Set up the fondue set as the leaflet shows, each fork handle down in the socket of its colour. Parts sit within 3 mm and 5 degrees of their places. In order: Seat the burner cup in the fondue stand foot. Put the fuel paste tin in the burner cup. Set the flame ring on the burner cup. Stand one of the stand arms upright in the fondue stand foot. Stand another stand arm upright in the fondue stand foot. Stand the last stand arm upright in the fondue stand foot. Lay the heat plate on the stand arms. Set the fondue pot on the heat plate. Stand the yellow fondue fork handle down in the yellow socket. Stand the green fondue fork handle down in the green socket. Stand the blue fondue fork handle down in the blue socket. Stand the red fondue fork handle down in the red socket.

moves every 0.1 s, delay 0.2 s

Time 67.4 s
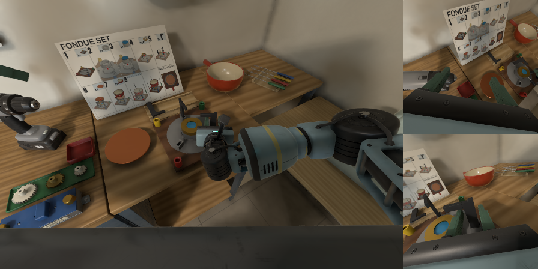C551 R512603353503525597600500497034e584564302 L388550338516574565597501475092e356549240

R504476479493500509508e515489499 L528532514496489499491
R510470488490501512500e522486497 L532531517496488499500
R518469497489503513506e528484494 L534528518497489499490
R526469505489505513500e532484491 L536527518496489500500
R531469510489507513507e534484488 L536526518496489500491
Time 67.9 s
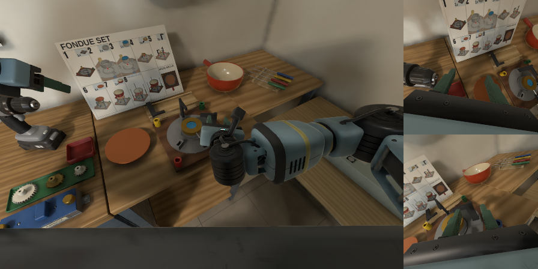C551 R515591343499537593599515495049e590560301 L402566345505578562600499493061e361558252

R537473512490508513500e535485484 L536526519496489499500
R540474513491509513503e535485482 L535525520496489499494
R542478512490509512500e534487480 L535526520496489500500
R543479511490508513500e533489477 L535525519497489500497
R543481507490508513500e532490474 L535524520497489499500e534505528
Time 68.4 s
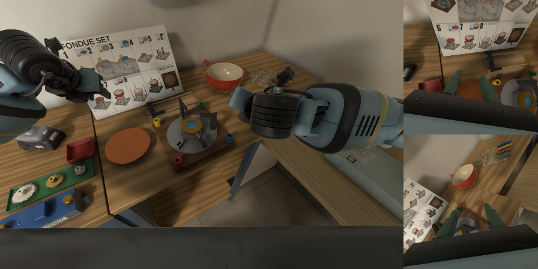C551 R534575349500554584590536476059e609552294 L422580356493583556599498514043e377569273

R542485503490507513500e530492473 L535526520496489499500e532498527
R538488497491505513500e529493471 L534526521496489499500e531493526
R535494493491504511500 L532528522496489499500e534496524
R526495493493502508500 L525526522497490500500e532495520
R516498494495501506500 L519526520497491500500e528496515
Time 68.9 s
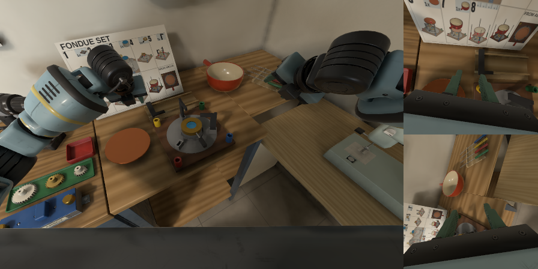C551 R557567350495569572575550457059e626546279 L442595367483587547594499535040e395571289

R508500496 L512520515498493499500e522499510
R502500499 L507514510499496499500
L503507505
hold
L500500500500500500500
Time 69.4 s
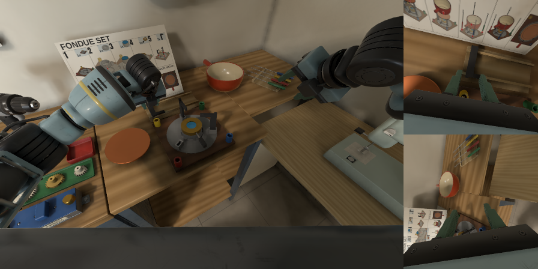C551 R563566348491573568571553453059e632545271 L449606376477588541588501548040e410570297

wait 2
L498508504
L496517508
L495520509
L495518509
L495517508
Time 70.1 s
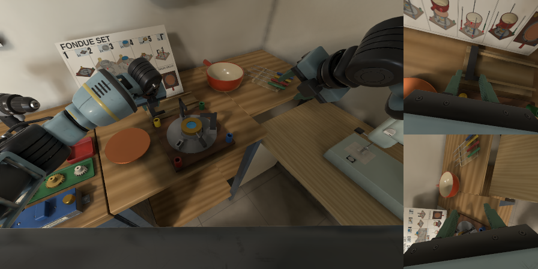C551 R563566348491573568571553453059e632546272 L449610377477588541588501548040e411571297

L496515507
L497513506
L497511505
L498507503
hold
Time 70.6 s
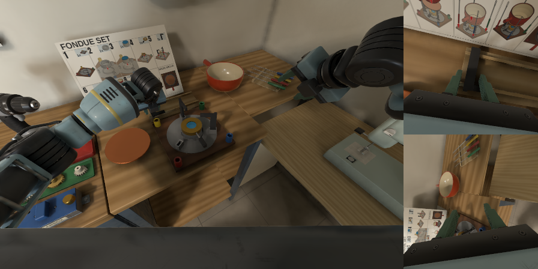C551 R563566348491573568571553453059e632545272 L446619382477588541588501548040e413574297

hold
L500500500500499500473
hold
hold
hold
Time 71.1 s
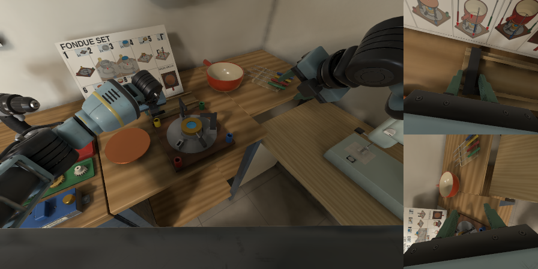C551 R563566348491573568571553453059e632545272 L446620382477588541588501548030e414574297

hold
hold
L500487500
L500474499
L504463494499500498500
L508460488497499497500
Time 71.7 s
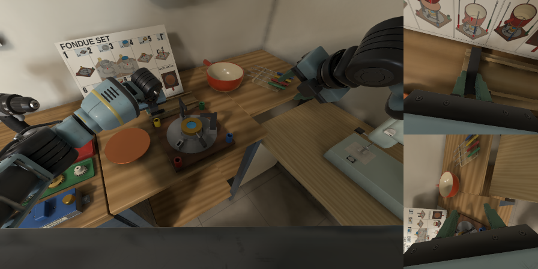C551 R563566348491573568571553453059e632546272 L446617382477588541588501548021e414573297

L512466483493497493500
L514477480489496489500
L514486480487496487500
L513489482486495487500
L513491483486495488500
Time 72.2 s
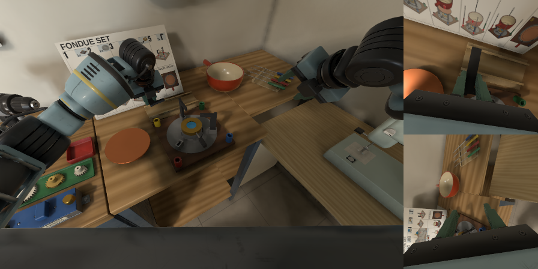C551 R563566348491573568571553453059e632545272 L451600374487595528585496552021e412567299

L514491483487495488500e503495502
L514492482487495487500e497492501
L513492481487495487500e494489501
L513493481487495487500e493489500
L513493482487496487500e493490500
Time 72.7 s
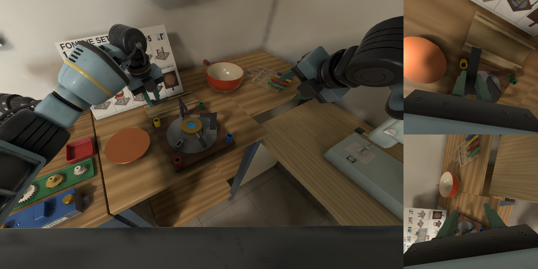C551 R563566348491573568571553453059e632545272 L459595364510600502578491562021e414564301

L514493482487496487500e493493499
L514493481487495488500e492495499
L514494481487495488500e494501498
L514495482487495487500
L513494482487495487500
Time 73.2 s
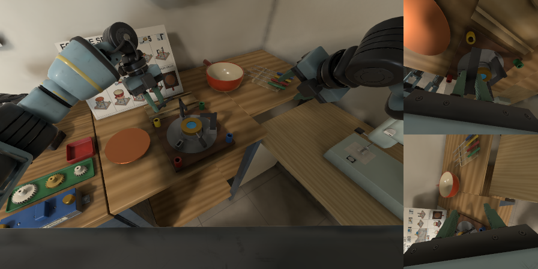C551 R563566348491573568571553453059e632545272 L466592354534592480569490572021e410559300

L513496481487496487500
L514497482487496487500
L514497482486495487500
L514499482486495487500
L513501483487496488500
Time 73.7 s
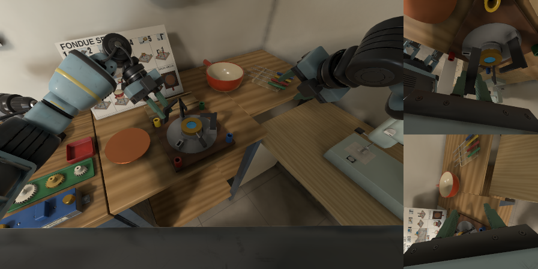C551 R563566348491573568571553453059e632545272 L474589344557574463560493580021e408566298

L512504484488496488500
L511508485490496489500
L509513488493497493500
L506514492496499496500
L503508496498500498500
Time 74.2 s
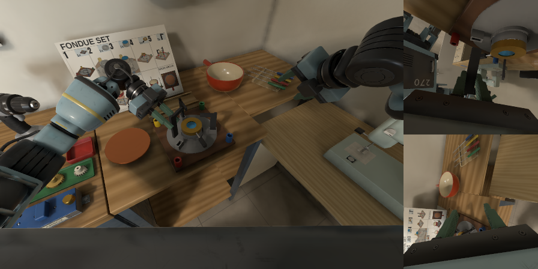C551 R563566348491573568571553453059e632545272 L481592335574550455552500585021e406578292

hold
L500500500
hold
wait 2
L501504501500499500500
L501508502499499500500
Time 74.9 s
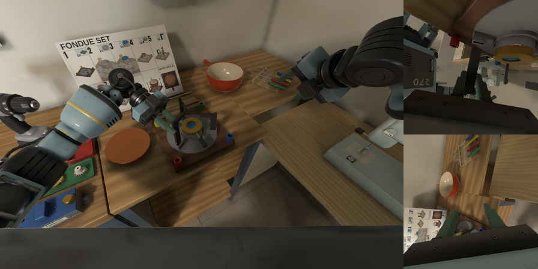C551 R563566348491573568571553453059e632545272 L482595333575547454552501585021e406581290

L501510501
L501509500
L500509500
L500510500
L500511500
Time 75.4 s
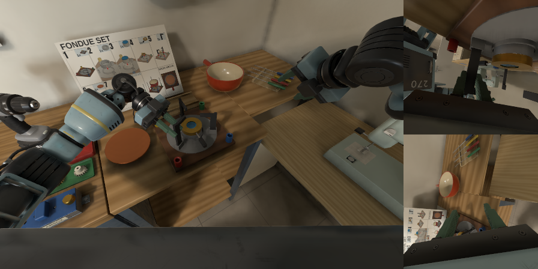C551 R563566348491573568571553453059e632545272 L482600333576547454551502586021e407583290

L500511500
L500507500
hold
L500502500500499500500
hold
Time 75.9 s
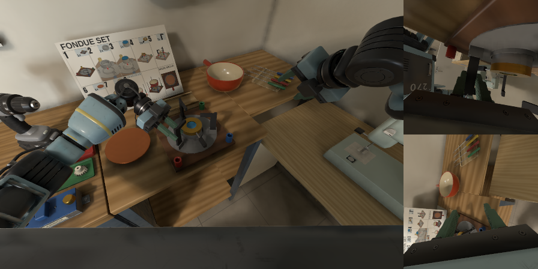C551 R563566348491573568571553453059e632546272 L482604334576546454551501586021e408584290

hold
L500502500500500501513
hold
L500502500500500500500
hold
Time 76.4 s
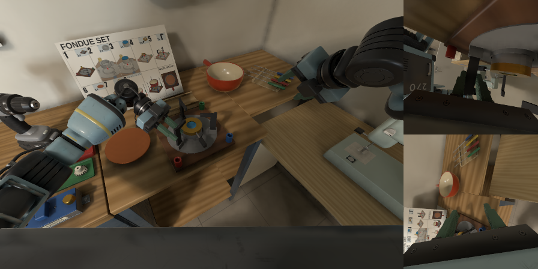C551 R563566348491573568571553453059e632546272 L482604334576547454551502586030e407584289

hold
hold
hold
hold
hold
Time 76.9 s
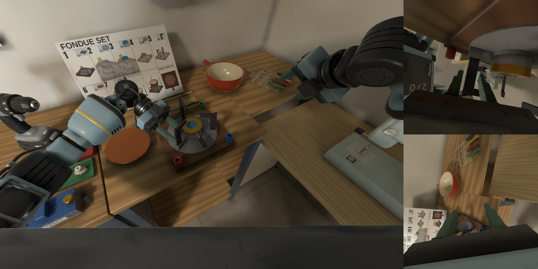C551 R563566348491573568571553453059e632545272 L482604334576546454551501586034e407585289

R489498501500499504496 L492495505
R475497500500497508492 L482489510500500500503
R462502495499496508500 L475482512502499502500
R453510489499496507496 L471477511503498504503
R450513486500497507500 L466471508505497505500
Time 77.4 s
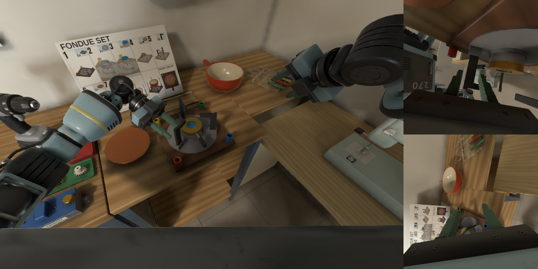C551 R556565348484572568568558455051e631546274 L477601336576547455551501586037e407582290

R451514486500497507496e479510521 L463468505506496506504
R451515486500497507500e477510521 L461468502507495506500
R451516485500497507496e474514521 L461470498507495506504
R451518485500497507500e472517520 L460471495506496506500
R451517486500497507496e470518519 L460472493506496507503
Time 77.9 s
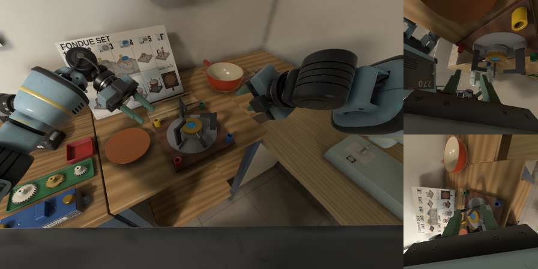C551 R529573340471569566562566459039e620552285 L458585340573559467544496590048e394572288

R451518486499496507500e468520517 L459472492507495507500
R452518486500497507500e467521514 L459473491507495506504
R453519486500497507500e466522512 L459474489506496506500
R453520487500497507497e466523509 L459474488506496507503e475476478
R453522487500497507500e465524506 L458475488506496507500
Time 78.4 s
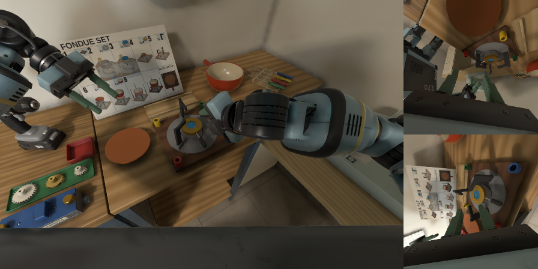C551 R502583332458564564555574462035e602562295 L435569336568571482536490593055e379563279

R453520488500497507500e466523503 L458474487507496506500
R454523488499496507500e466525500 L458478487507496506500
R455524488500496507500e467525497 L458477486506496507500e482479474
R456525489500497507500e468525495 L458477485506495507500
R457525490500497507500e469524492 L457477484507495506500
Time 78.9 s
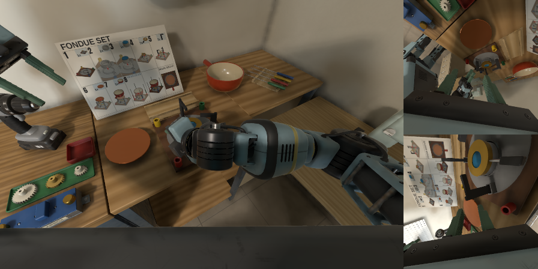C551 R476595326446559560547581464032e583575298 L411556329559581496531482593058e367552267

R460526491500497506500e472522491 L456480484507496506500
R465525493500497506500e476519490 L456482484506496507500
R474520496500498505500 L459488484506496507500
R484512498500499503500 L463493485506496506500
R493506499 L471497488504497504500
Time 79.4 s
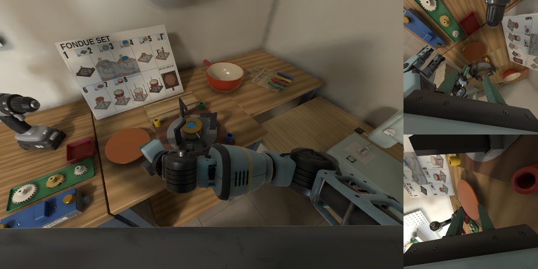C551 R454609321436552557539586466032e567588294 L387544320548587512525474593058e360543253

R498502500 L481499492503498503500
L491501497
hold
hold
L500500500
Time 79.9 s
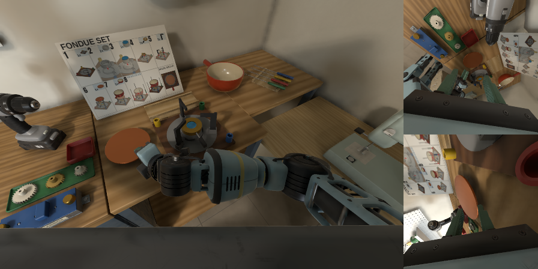C551 R451611321435550557538586467032e563591292 L376543315542589519523469592058e357541243

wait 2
R496506504
R492512509499500500500
R490512510
R490509509e491498501
R491507508
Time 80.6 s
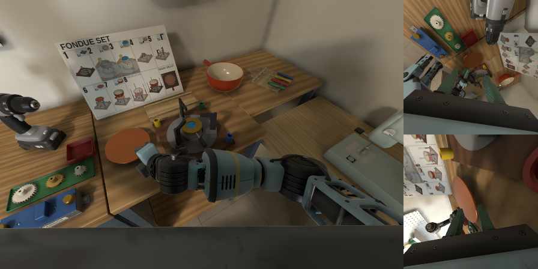C551 R448615323435551557538586466032e562591292 L376543315542589519523469592058e357541243

R492506507
R495504503
R499500501500499500497
R501496500502500502500
R501493500504500505500
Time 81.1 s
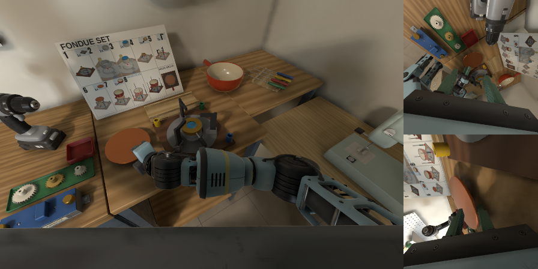C551 R444618326435551556538586466032e557591292 L376543315542589519523469592058e357541243

R500491499505500506500
R500490499506500506496e505513491
R500490499505500507500e504516488
R501490500505500507500e504515487
R501491500505500505500e503513488
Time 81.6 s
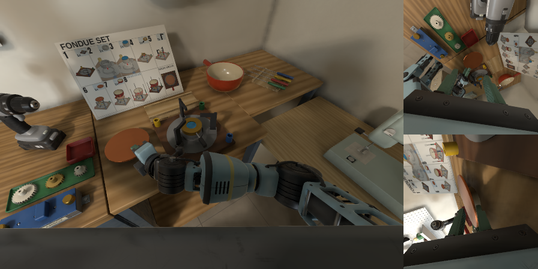C551 R445614326431540560530592473026e560595289 L376543315542589519523469592058e357541243

R501494499504500504500e502511489
R500496500e501507493
R500498500501500501500e500502498
hold
R500500500500500500474
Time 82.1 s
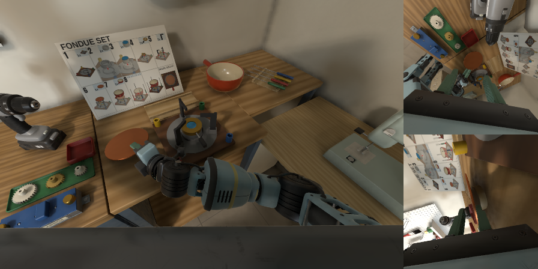C551 R445610326428531562523595479026e561601284 L376543315542589519523469592058e357541243

hold
hold
hold
hold
hold
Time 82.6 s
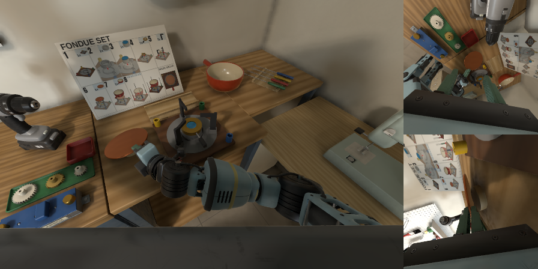C551 R445610326428531562523595479005e561601284 L376543315542589519523469592058e357541243

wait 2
R502488500500500501500
R505475501501501501500
R513462504503502503500e510491509
R523458506505503505500e519492508
R533461508506503506500e527494504
R539468509506503506500e533496500
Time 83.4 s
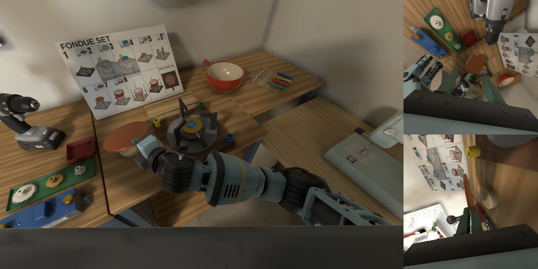C551 R449599327429529564521596480005e563599286 L376543315542589519523469592058e357541243

R543475510505504505500e537498496
R545480511505504505500e539499492
R546484511505504505500e541499488
R547488511505504505500e542500485
R548493511506504505500e539507476
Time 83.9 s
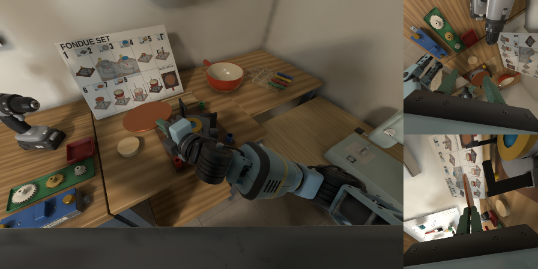C551 R472584332432517571511599487005e582596286 L376543315542589519523469592058e357541243

R547500511506504505500e536514467
R541509509505503505500e527518463
R533518507504503505500e516523461
R523518505504503503500e508520468
R514512503503502502500e503512479
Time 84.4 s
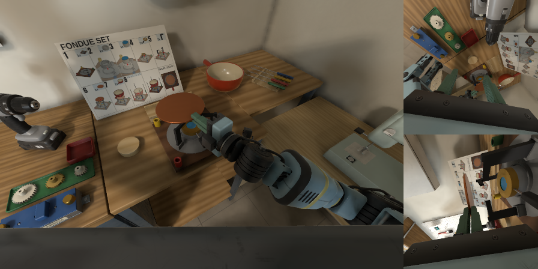C551 R497585338435505576502600495005e602599272 L376543315542589519523469592058e357541243

R507505502e501505490
Re499503496
hold
hold
hold
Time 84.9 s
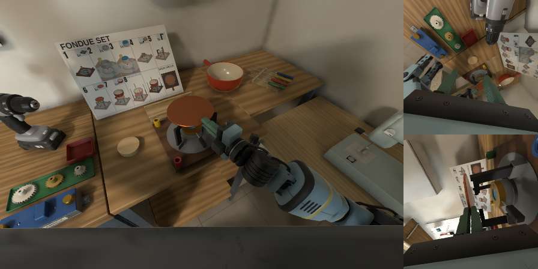C551 R502590339437502578501600498005e605605263 L376543315542589519523469592058e357541243

R499499500502500502500
hold
R500501500503500502500
R500503499504500502500
R500506499503500502500e492512486
R500505500502501502500e492512487
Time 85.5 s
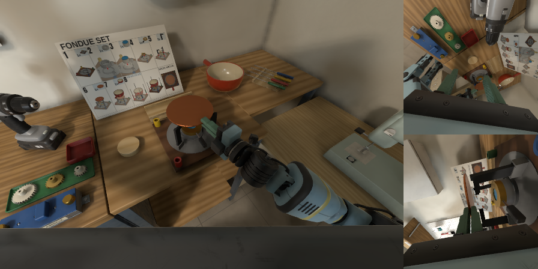C551 R502590339437500578499600500005e604606261 L376543315542589519523469592058e357541243

R500505500e493509489
R500505499502500501500e496506492
Re498503495
R500501500
hold
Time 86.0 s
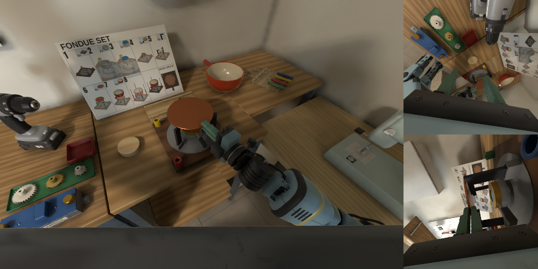C551 R502594339438496578497600503005e601611256 L376543315542589519523469592058e357541243

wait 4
R500498499
hold
hold
hold
R500499500500500500515
hold
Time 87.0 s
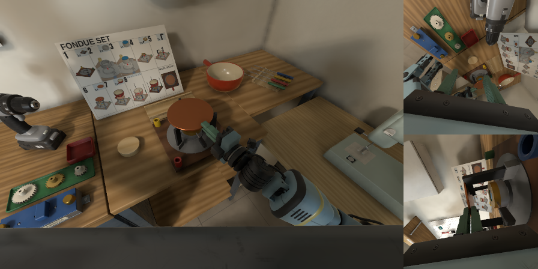C551 R502594339438497578498600502005e601611256 L376543315542589519523469592058e357541243

hold
hold
hold
hold
R499500500
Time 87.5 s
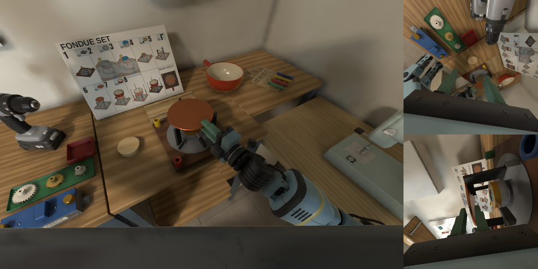C551 R502594339438497578498600502020e601610257 L376543315542589519523469592058e357541243

R501500499
R507500491
R514498484499500501505
R519486486496502504500
R521473494492505506511
R522467510489508506500
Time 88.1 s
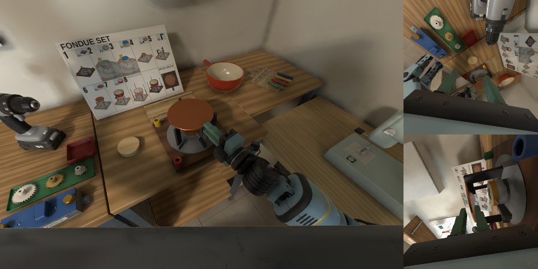C551 R505594335438497578497600502021e604610253 L376543315542589519523469592058e357541243

R525466525487510505506
R529470532486511503500
R533475534486513501506e506474532
R536480533486513500500e506473529
R537482530486513499506e506474524
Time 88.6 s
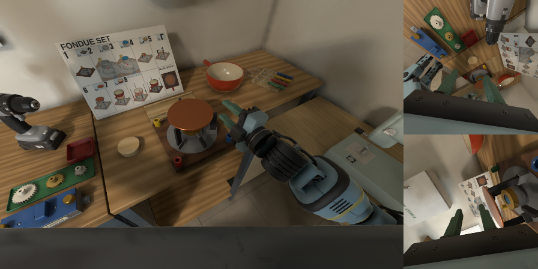C551 R519577343450509586486597482038e610602262 L376543315542589519523469592058e357541243

R539485526486513499500e506475520
R540487522486512499508e507476516
R541491517486512499500e508478513
R542491513486512500500e508478510
R544493509485512500500e509479506
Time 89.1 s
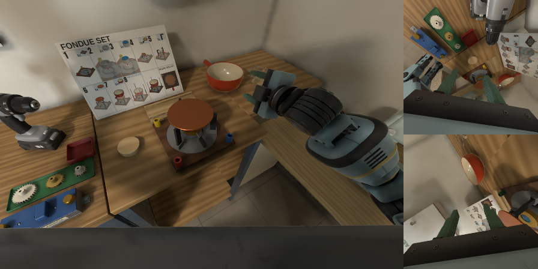C551 R540568358472534590480590460058e613587275 L376543315542589519523469592058e357541243

R546495505485512500500e510480504
R548499500485512499500e512482499
R550501496486512499503e513484496
R549501494488512500500e515486493
R545505492488511500500e514489491
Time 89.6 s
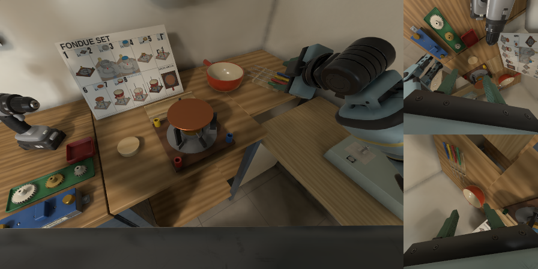C551 R565566362492558581470576442058e619576277 L376543315542589519523469592058e357541243

R535502492491508500500
R523502494494505500500
R512503497497503499500
hold
hold
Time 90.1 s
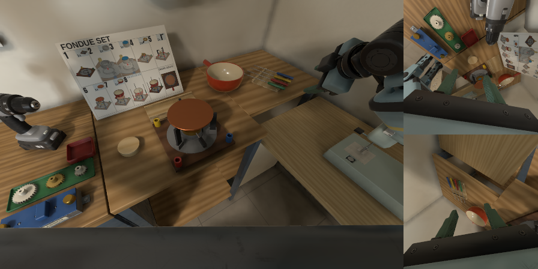C551 R586567358505573568459564435061e625571273 L376543315542589519523469592058e357541243

hold
hold
hold
R500501501
hold
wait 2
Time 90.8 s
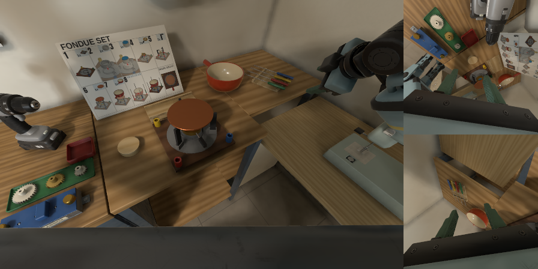C551 R587567358507573568459564435061e626571273 L376543315542589519523469592058e357541243

B501499503
B505495511
B510491523
B515486535
B520482545
B524479554
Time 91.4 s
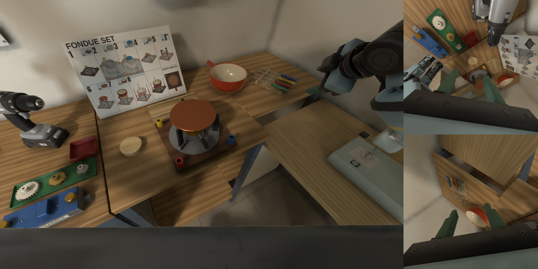C550 R587567358507573568459564435061e626571273 L376543315542589519523469592058e357541244

B527476562
B530474569
B533472573
B534471575
B533471575
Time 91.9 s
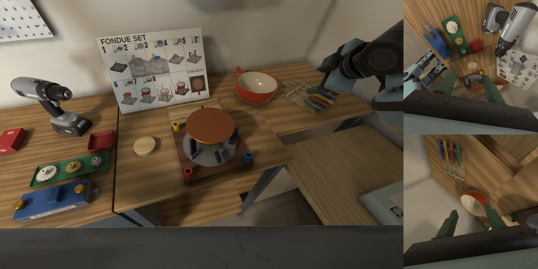C551 R587567358507573568459564435061e626571273 L376543315542589519523469592058e357541244

R499500500 B532473574
B531474570
B529476564
B525478557
B521481549
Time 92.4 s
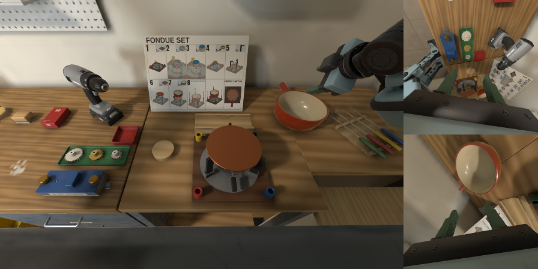C551 R587567358507573568459564435061e625571273 L376543315542589519523469592058e357541243

B516485538
B511489527
B506494515
hold
hold
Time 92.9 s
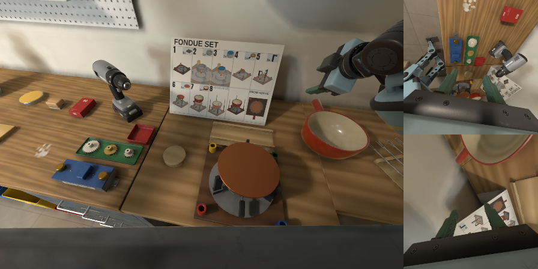C551 R587567358507573568459564435061e625571273 L376543315542589519523469592058e357541243

R499495502505499499500 B500500500
R500492507510498497497
R500489511513498496500
R499485511516497495500
R497480510518496494500
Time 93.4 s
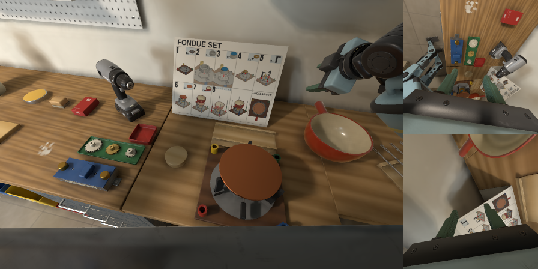C551 R587565359507568573461570440058e626571272 L376543315542589519523469592058e357541243

R496479509518496494500
R496478508517496493500
R496477507517496493497e505500493
R495476505517496493500
R495476502517496492500
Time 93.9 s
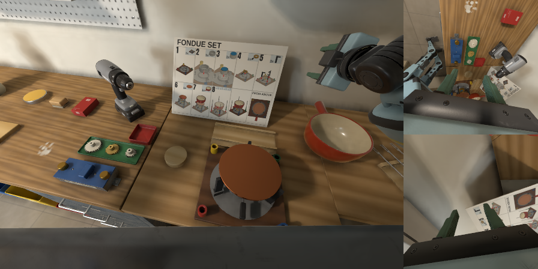C551 R585555365507540591474589463058e628573269 L376543315542589519523469592058e357541243

R494476501517496491500
R493475500516496491500
R492475498516496491500
R492476497516496490497e503501495
R491477495516496490500e503500495
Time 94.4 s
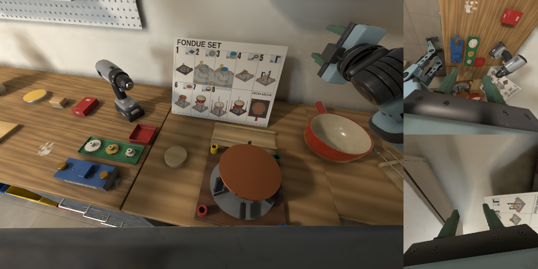C551 R582541367504508600491599492055e629575266 L376543315542589519523469592058e357541243

R490477493515496490500
R489477492515497489500
R489478491515497489500
R488479490515496489500
R487480489515497488497
